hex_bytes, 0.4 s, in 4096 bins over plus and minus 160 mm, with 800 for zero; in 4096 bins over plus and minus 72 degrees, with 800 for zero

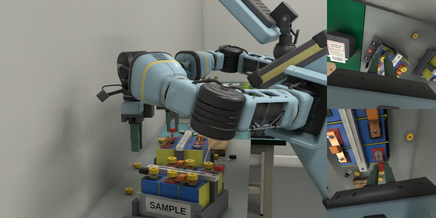R 27 373 1601, 0 100 1, -100 0 9, 17. L -74 309 1136, 0 100 0, 19 0 98, 16. Base. Camera 511, 0 18 98, 100 2 0

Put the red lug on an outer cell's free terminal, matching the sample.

7ED8018828069407FBFFF800800800800800800DAF800800800
